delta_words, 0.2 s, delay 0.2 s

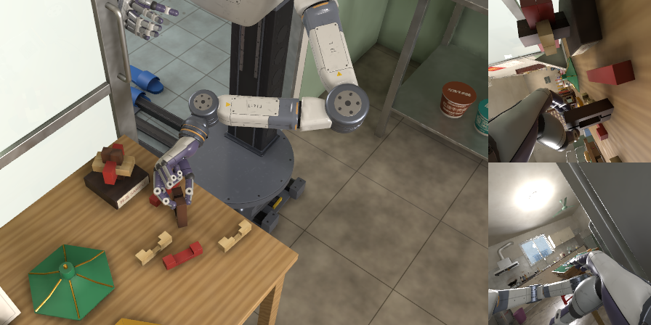R -150 809 1118, 94 15 -31, -23 -39 -89, 96, tips 15 -12 123, 21 106 124, 4 106 125, -13 107 122, -28 104 102. L -99 1009 724, 27 45 -85, 95 4 32, 18, tips 15 -29 124, 24 -61 126, 6 -62 125, -10 -43 56, -22 -42 51. Camera 1089, 3 77 64, 100 -5 0

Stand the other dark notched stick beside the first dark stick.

L right 0 open 21t500509500i500487499m500490500r501503503l501503503
